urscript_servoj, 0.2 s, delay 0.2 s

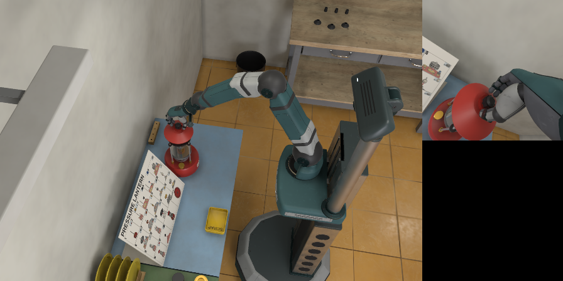R joints 17 26 109 8 -2, 613 -152 325, -1 -2 -100, 96 -26 0, 42, tips 15 18 125, 21 76 125, 4 75 125. Torso joints 785. Base. Camera 280 920 1763, 10 -57 -81, -99 -16 0
servoj([0.2920, 0.4558, 1.8975, 0.1452, -0.0300])
rq_move(142)
set_thumb([0.015, 0.018, 0.125])
set_index([0.021, 0.076, 0.125])
set_middle([0.004, 0.075, 0.125])
set_torso([0.785])
set_base([0.000, 0.000, 0.0000])

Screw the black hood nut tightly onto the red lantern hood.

servoj([0.2753, 0.4553, 1.9116, 0.1064, -0.2900])
set_middle([0.004, 0.076, 0.125])
set_base([0.000, 0.000, -0.0004])
